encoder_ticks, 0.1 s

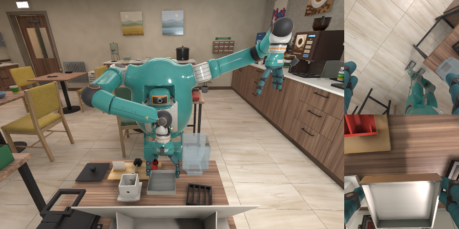R joints 95 25 -88 90 76 -75 -2, 457 33 90, 18 -3 -98, 1 100 -3, 105, tips 0 -62 146, 12 60 147, -12 60 147. L joints 107 120 -73 108 -66 109 -39, 282 494 404, 0 0 -100, 58 -82 0, 126, tips 0 75 145, 12 -74 147, -12 -74 147. Torso joints 475. Base. Camera 999 91 601, -91 -3 -41, -2 100 -2
3126,2334,1046,3074,2908,1192,2026,105,0,-62,146,12,60,147,-12,60,147,3266,3414,1213,3279,1295,3290,1603,126,0,75,145,12,-74,147,-12,-74,147,475,0,0,2048

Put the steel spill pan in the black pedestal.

3154,2406,1072,3125,2951,1165,2002,89,0,-42,147,12,44,148,-12,44,148,3266,3415,1213,3280,1295,3290,1603,126,0,75,145,12,-74,147,-12,-74,147,475,0,0,2048
